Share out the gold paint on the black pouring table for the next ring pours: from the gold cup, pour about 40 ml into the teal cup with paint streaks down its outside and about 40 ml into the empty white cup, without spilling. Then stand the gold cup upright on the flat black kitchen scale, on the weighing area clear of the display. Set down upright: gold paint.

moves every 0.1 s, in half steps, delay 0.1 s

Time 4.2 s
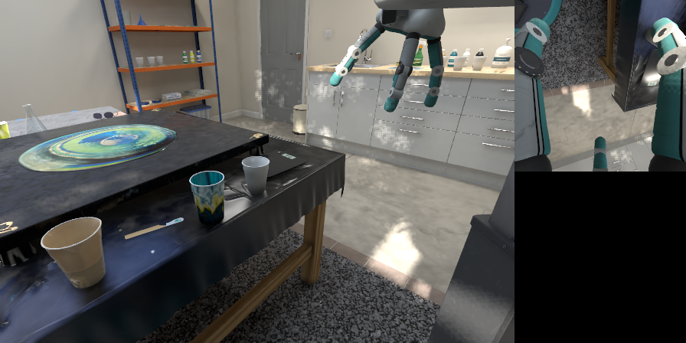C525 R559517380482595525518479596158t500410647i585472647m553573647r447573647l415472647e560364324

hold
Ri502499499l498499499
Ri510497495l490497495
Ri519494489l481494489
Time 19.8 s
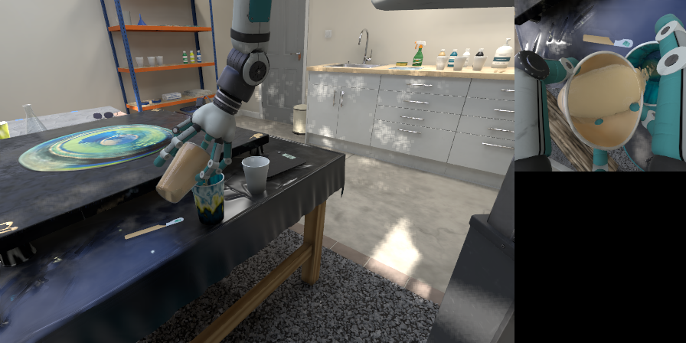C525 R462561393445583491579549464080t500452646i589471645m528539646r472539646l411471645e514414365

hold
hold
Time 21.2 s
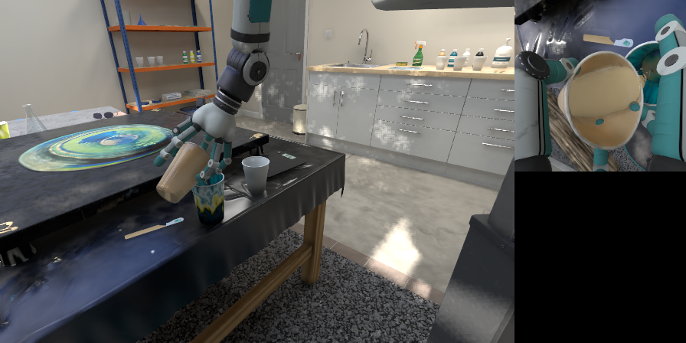C525 R462561393445583491579548463080t500452646i589471645m528539646r473540646l411471645e514414365

R498492492515500494500
R498480490520500489500
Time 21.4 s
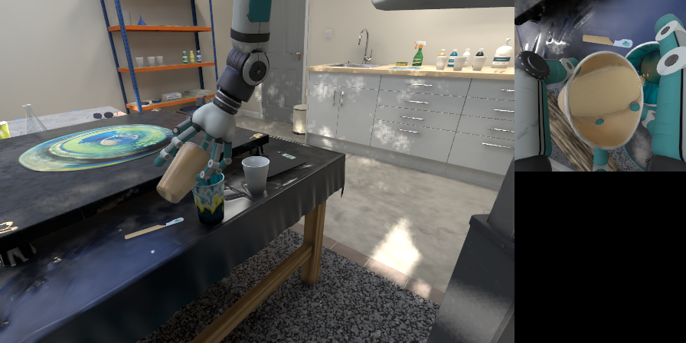C525 R462561393446584493580549464080t500452646i589471645m528539646r473540646l411471645e514413365

R498468490524500488500
R498474490522500488500
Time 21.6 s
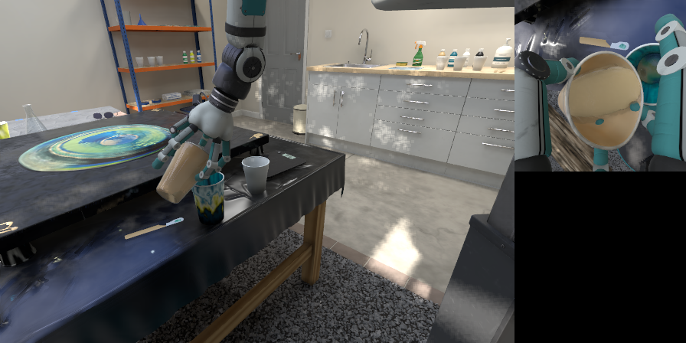C525 R462559393449586499582548468080t500452646i589471645m528539646r473540646l411471645e512410362

R498488492520500489500
R500496494515500492500
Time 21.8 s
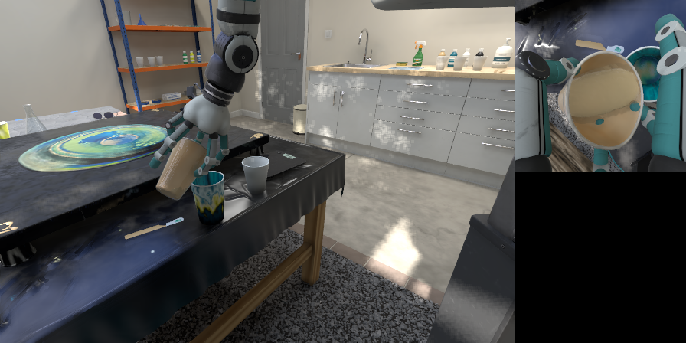C525 R462556392453588506584547472080t500452646i589471645m528539646r473540646l411471645e510405358

R500496494509500496500
hold
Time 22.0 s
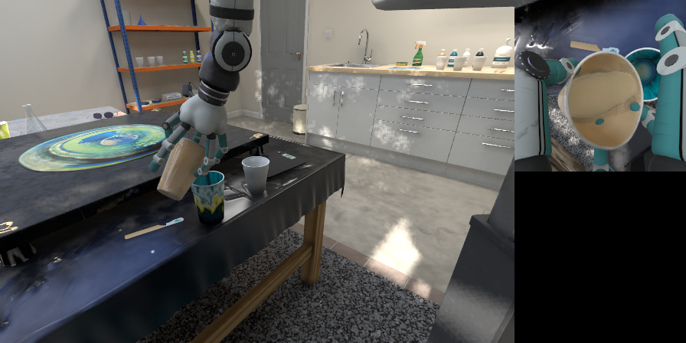C525 R462556391456589512585546475080t500452646i589471645m528539646r473540646l411471645e508404356

R503498497501500498500
hold
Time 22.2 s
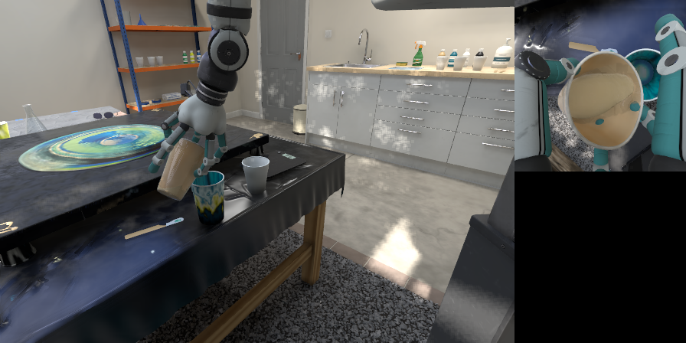C525 R461556391457589513586545476080t500452646i589471645m528539646r473540646l411471645e508404356

hold
hold
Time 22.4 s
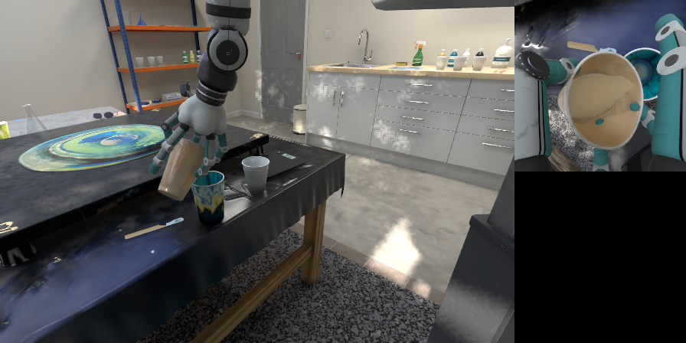C525 R462556391458590514586545476080t500452646i589471645m528539646r473540646l411471645e508404356

hold
hold
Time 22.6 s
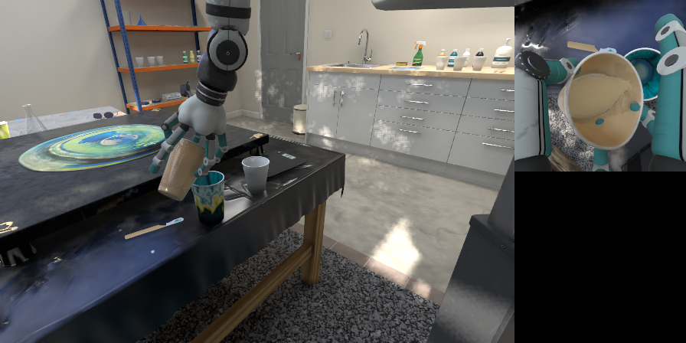C525 R462556391458590514586545476080t500452646i589471645m528539646r473540646l411471645e508404356

hold
hold
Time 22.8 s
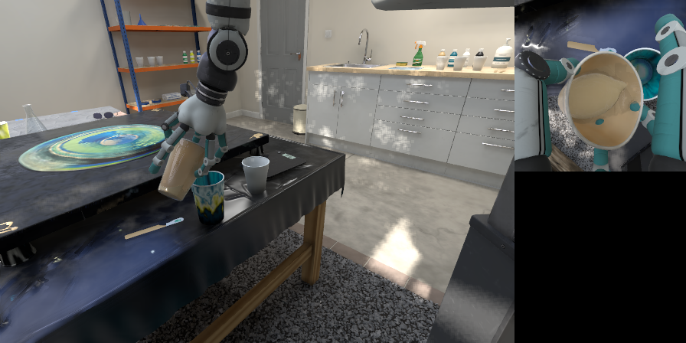C525 R462556391458590514586545476080t500452646i589471645m528539646r473540646l411471645e508404356

hold
hold
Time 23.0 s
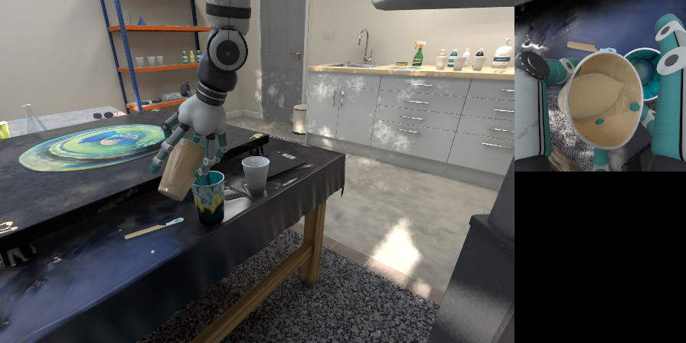C525 R462556391458590514586545476080t500452646i589471645m528539646r473540646l411471645e508404356

R501496498
hold
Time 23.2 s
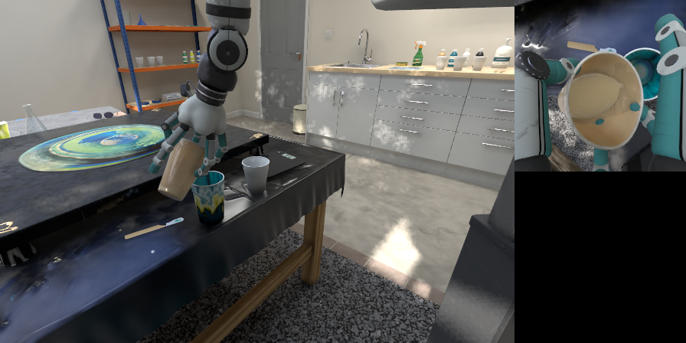C525 R462556391458590514586545476080t500452646i589471645m528539646r473540646l411471645e508404356

hold
hold
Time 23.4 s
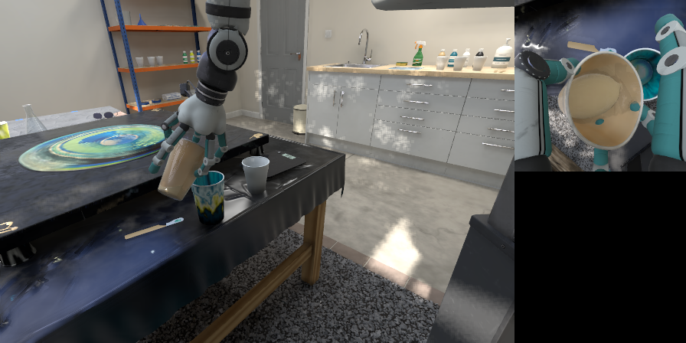C525 R461556391458590514586545476080t500452646i589471645m528539646r473540646l411471645e508404356

hold
R504488501
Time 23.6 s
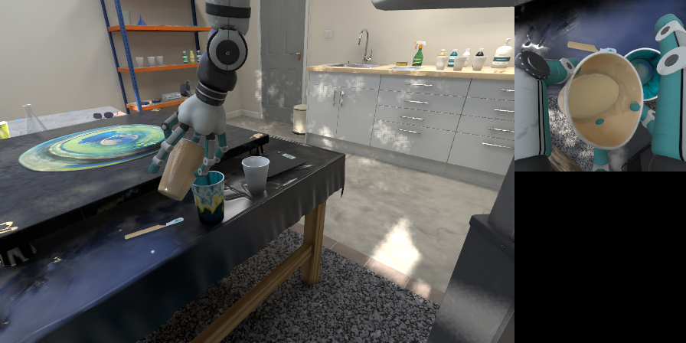C525 R461556391458590514586545476080t500452646i589471645m528539646r473540646l411471645e508404356

R505480503500502502500
R511472512499504502500
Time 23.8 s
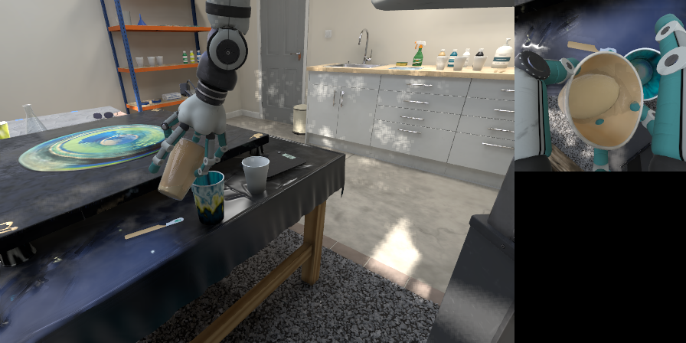C525 R462555392458590514586545476080t500452646i589471645m528539646r473540646l411471645e508403355

R518468522497506503500
R530470538497510503500
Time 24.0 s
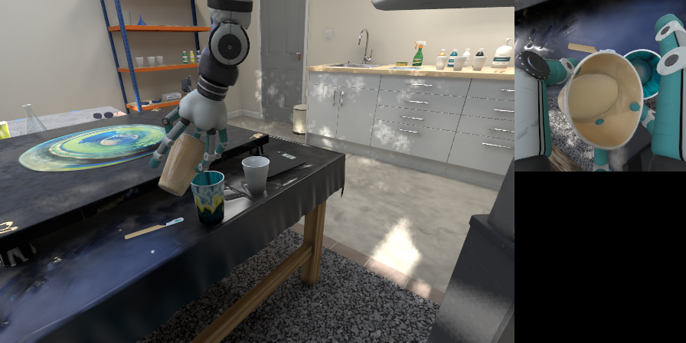C525 R462553393457589514586545474080t500452646i589471645m528539646r473540646l411471645e509401355

R537474550497512503500
R545480563495514503500
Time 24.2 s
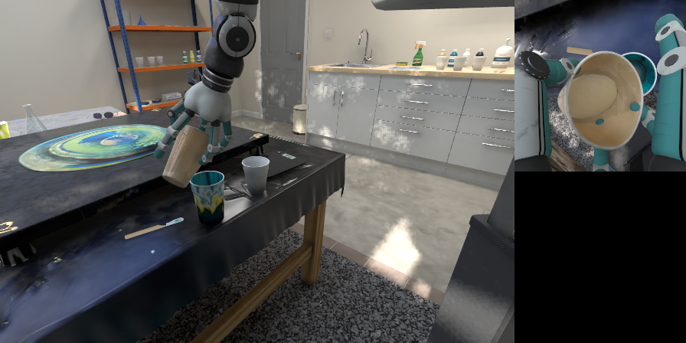C525 R465550397457589515584546471080t500452646i589471645m528539646r473540646l411471645e513399356

R553486571493516504500
R556494577493518506500
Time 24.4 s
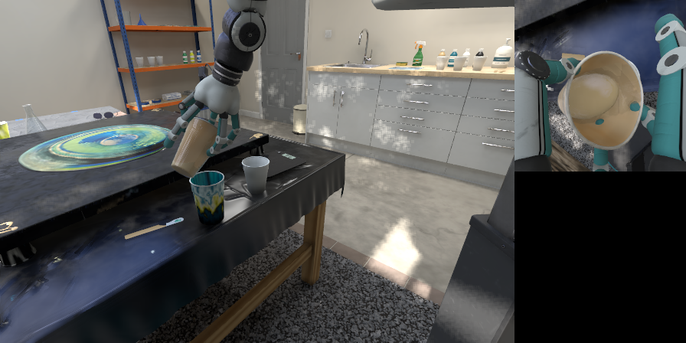C525 R470547404456589515582546466080t500452646i589471645m528539646r473540646l411471645e517399358

R556504577493518506500
R556514575493516506500
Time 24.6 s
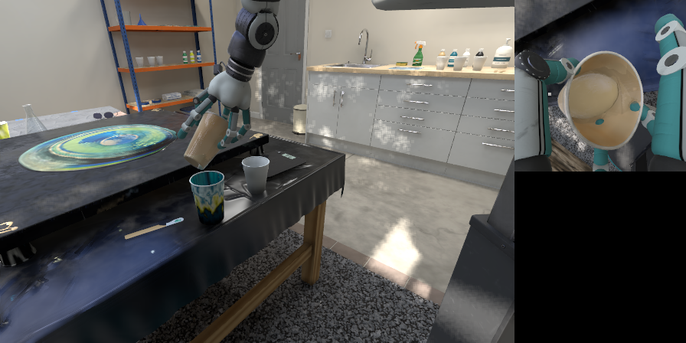C525 R476547412456588516578547459080t500452646i589471645m528539646r473540646l411471645e522400361

R553524569495514505500
R543532557497512505500
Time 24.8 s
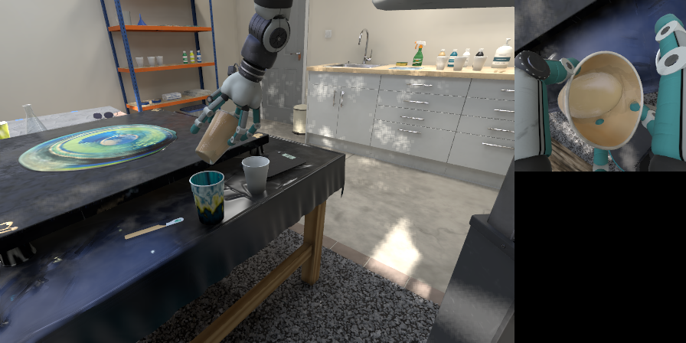C525 R482549421455588516575547453080t500452646i589471645m528539646r473540646l411471645e527404366

R532536544497510505500
R521536528497508503500
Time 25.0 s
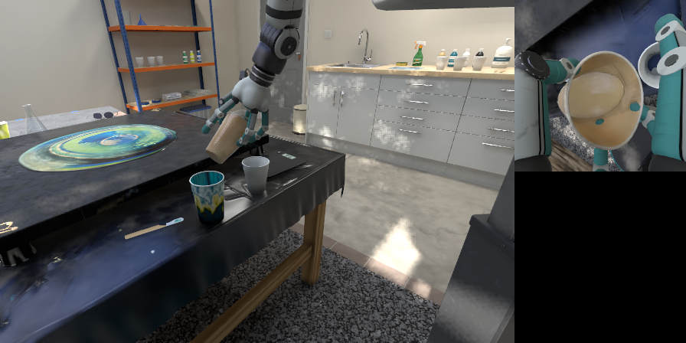C525 R487553428454587516572547449080t500452646i589471645m528539646r473540646l411471645e530409369

R514534515499504502500
R506526507
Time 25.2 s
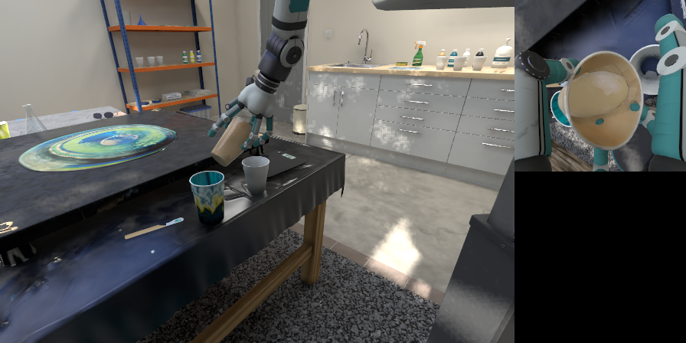C525 R489557431453587516570547446080t500452646i589471645m528539646r473540646l411471645e532414372

R502518501
hold
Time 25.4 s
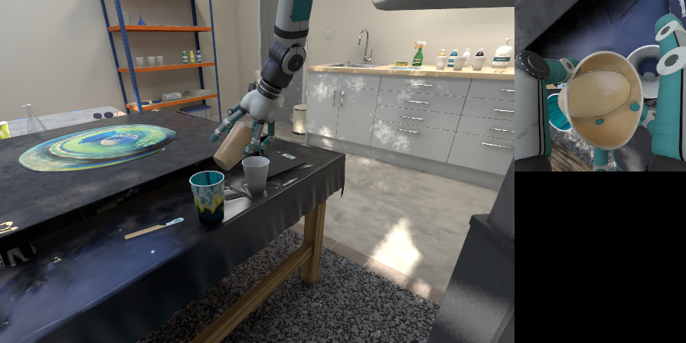C525 R490560433453587516569548446080t500452646i589471645m528539646r473540646l411471645e532417373

hold
hold
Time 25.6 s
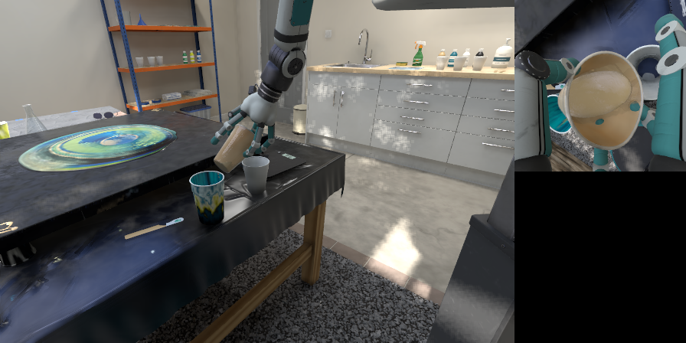C525 R490562432453587517569548446080t500452646i589471645m528539646r473540646l411471645e532418374

hold
hold
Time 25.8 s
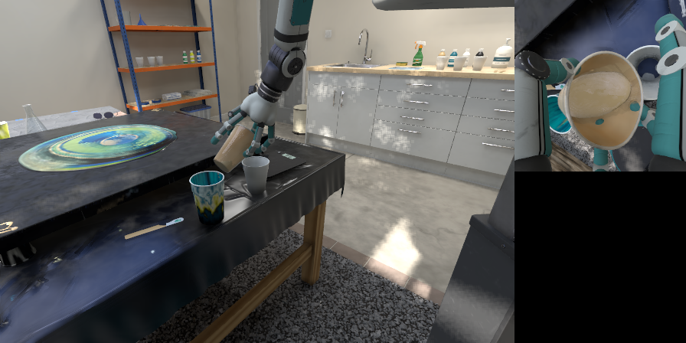C525 R490562432453587517569548446080t500452646i589471645m528539646r473540646l411471645e532418374

hold
hold
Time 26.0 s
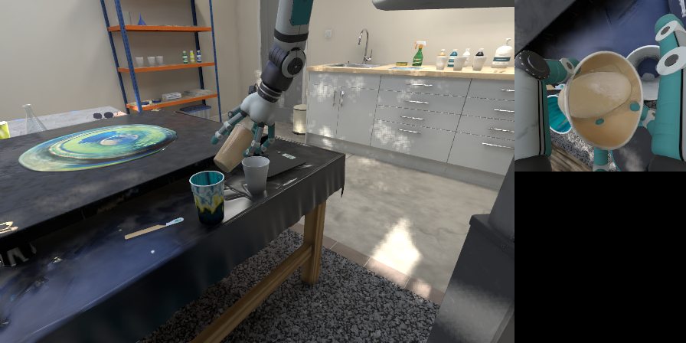C525 R490562432453587517569548446080t500452646i589471645m528539646r473540646l411471645e532418374

hold
hold
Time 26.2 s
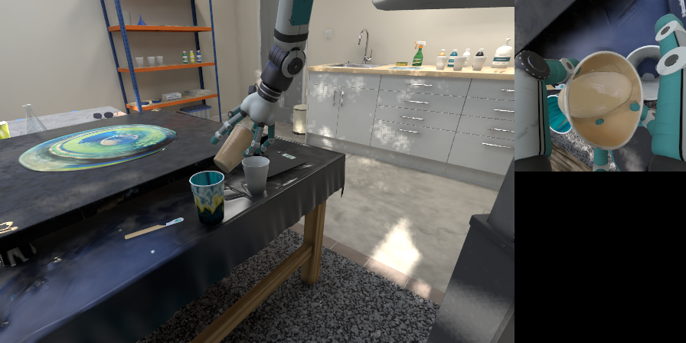C525 R490562433453587517569548446080t500452646i589471645m528539646r473540646l411471645e532418374

hold
hold
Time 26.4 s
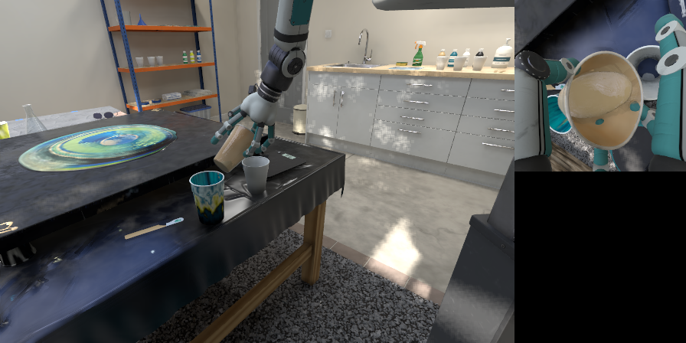C525 R490562432453587517569548446080t500452646i589471645m528539646r473540646l411471645e532418374

hold
hold
